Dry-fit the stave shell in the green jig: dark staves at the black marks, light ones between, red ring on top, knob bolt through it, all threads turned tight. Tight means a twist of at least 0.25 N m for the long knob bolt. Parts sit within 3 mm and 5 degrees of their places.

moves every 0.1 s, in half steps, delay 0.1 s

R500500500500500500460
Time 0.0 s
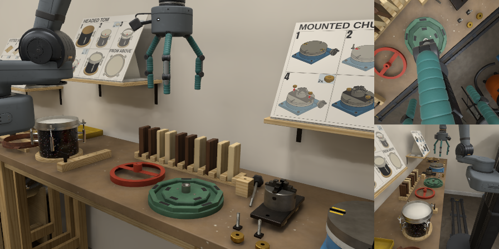C512 R491523455501600500581499441128e435430453

R503504518500500500460
R508508544500500500460
R516518577500500500460
R523528605500500500460
R526538619500500500460
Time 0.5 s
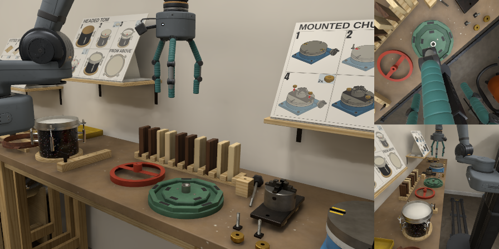C512 R493525467500600500581500441101e438431458

R525546621500500500460
R523556617499500498460
R524562613501500497463
R522570609
R523576605
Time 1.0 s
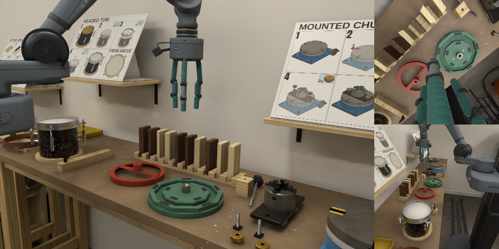C512 R500540499499600499580500440056e450441476

R522578597
R520578587
R516568571
R512550553
R508528531
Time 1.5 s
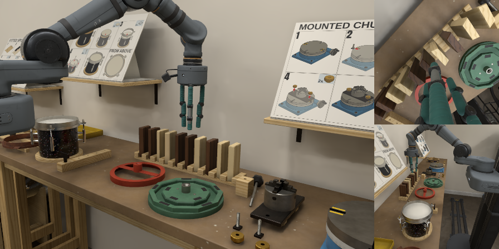C512 R505560523499600499580500440042e460459494

R504510511
R503500501502500499500
hold
R502500499
hold
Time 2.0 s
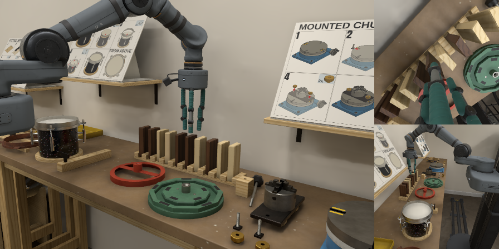C512 R505562525500600500580500441042e461463497

hold
R500522500
R501544502
R501550502
R503542501500500500476
R500528500
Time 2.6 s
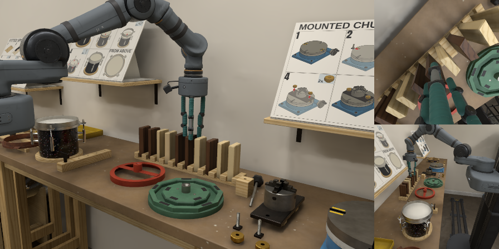C512 R505570526499600500580500441042e463467498

R499512498
hold
R500500500
hold
hold
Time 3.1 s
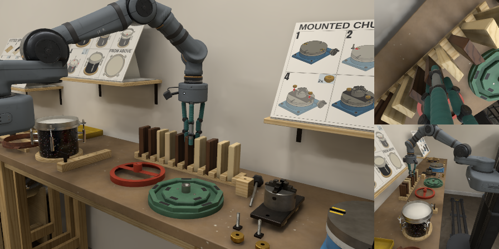C512 R505574525499600500580500441028e464469498

hold
hold
R500476500
R500450500
R497426493
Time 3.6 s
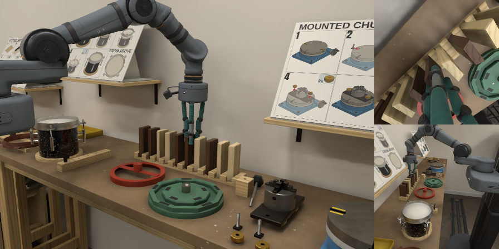C512 R506572525500600500580500441027e464468498

R495418481500494500500
R485432450500470500500
R477454421498442501500
R474476403499422503500
R472492397499414503500
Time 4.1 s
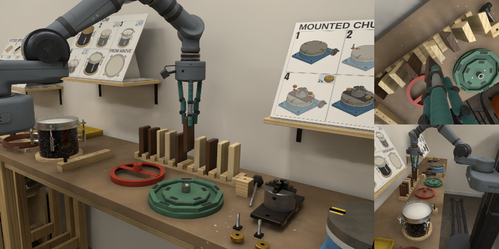C512 R503554515501600500592499460027e457452489

R473506401499420503500
R475514411499430503500
R481522439499454503500
R488524464498476501500
R494516485498490501500
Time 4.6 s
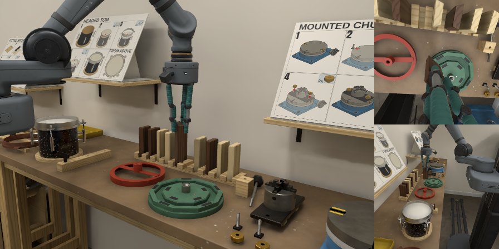C512 R496556491500600501597499526027e455443474

hold
hold
hold
B500499500
B500491500
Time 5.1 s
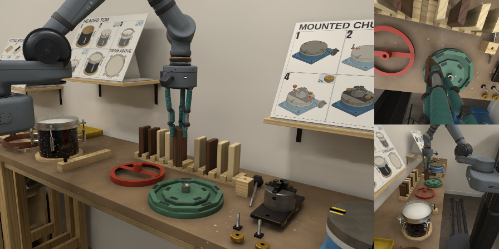C512 R495558489500600500595500530027e456443473

B500476500
B500461500
B500451500
B500449500
B500454500
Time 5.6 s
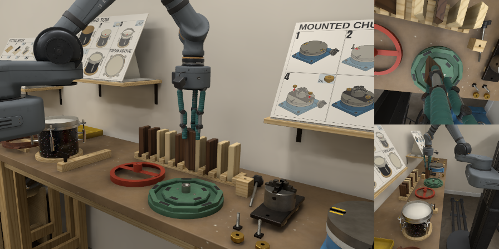C512 R508558481500600500595500530027e468443464

B500465500
R495498504 B500481500
hold
hold
hold
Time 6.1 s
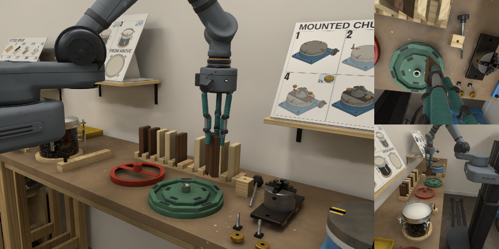C512 R521558471500600500595500530027e481444454

hold
hold
hold
hold
hold
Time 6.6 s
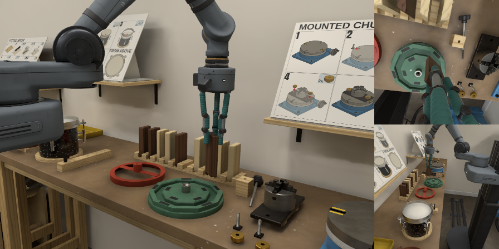C512 R520558471500600500595500530027e481443455

R500518500
R501536497
R502542499
R502538499499500498500
R502532499
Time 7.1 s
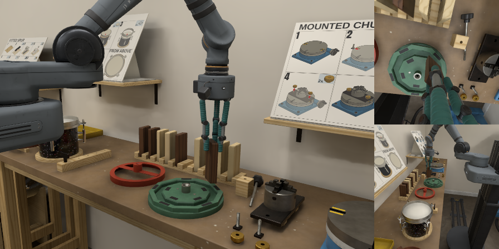C512 R520564471500600500595500530027e484447456

R500526500
R500524500
R499522498500500500514
R499512498
hold
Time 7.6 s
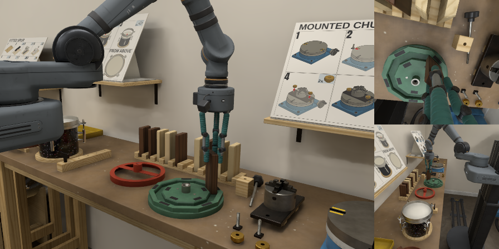C512 R521572471501600499595500530028e488451458

R498500501
hold
hold
hold
hold
R502474499
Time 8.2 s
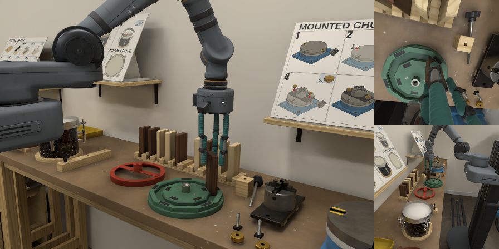C512 R520572471501600500595500530042e488451458

R501450502
R500438511500504500500
R501444525498512501500
R505464552498528501500
R505488575498546501500
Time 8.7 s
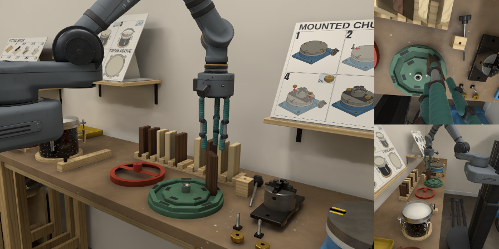C512 R521560473501600500597499526042e482445457

R505502599501568502500
R508508612500582500500
R508512610500580500500
R506516600501570497500
R506514577501550497500
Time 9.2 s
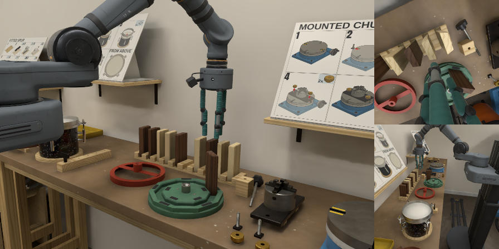C512 R522560500499600499593501464042e482454474

R505510552502530499500
R504504526504514499500
hold
hold
hold
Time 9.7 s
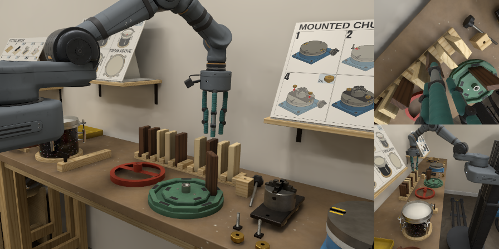C512 R523562512499600500580500441042e482461482

R502524499
R502546499500502500500
R501550502
R501542502499500498476
R500528500
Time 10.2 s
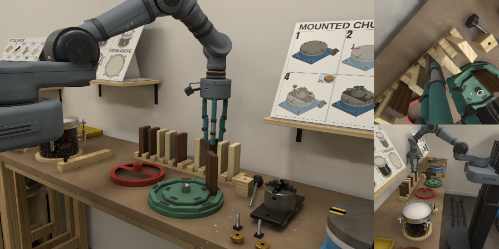C512 R523570512499600500580500440042e484465483

R499514498
hold
hold
hold
hold
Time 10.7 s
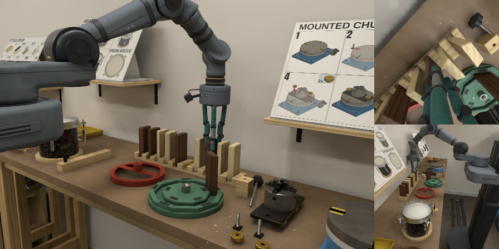C512 R523574512500600500580500440028e484466484

hold
R500474500
R500442500
R499408498
R499390492
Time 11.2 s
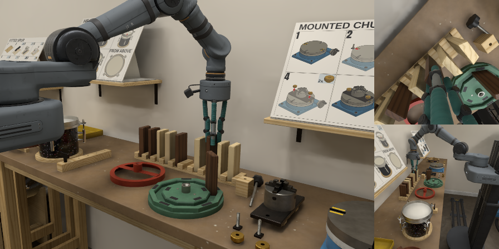C512 R523568512500600500580500440027e483463483

R496386474501502502500
R493390453501504502500
R488408428499508503500
R483428404499512503500
R483456387499514503500
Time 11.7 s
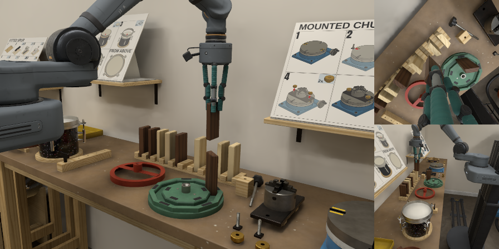C512 R522539502501600501578500438027e475446471

R479478377497516503500
R478492374497516503500
R480500373498516501500
R480514375498516501500
R479532384499516503500
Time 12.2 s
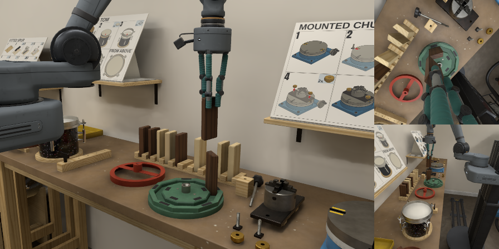C512 R516533470501600501569500427027e465434452

R485562409499514503500
R490586440498512501500
R494598468498510501500
R496596489498506501500
R497576499
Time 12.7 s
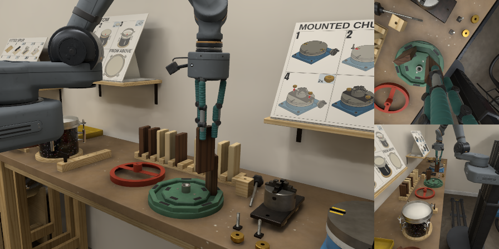C512 R513551448500600501559501419027e472436443

R498552501499502498500
R500526500
hold
hold
hold
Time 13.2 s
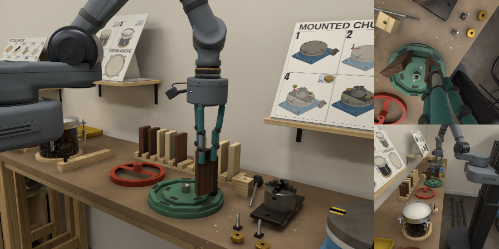C512 R513563448500600500558500418027e480441444

R499516503
R499530503
R499532503
R500526500
R500522500
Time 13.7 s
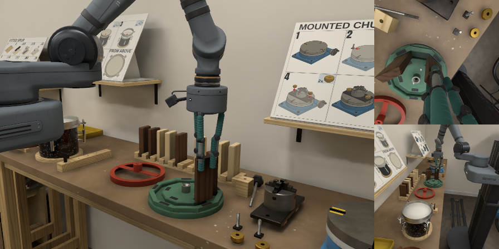C512 R513569448500600500558500418027e483444445

R500520500500498500514
R500512500
R500502500500500500500
hold
hold
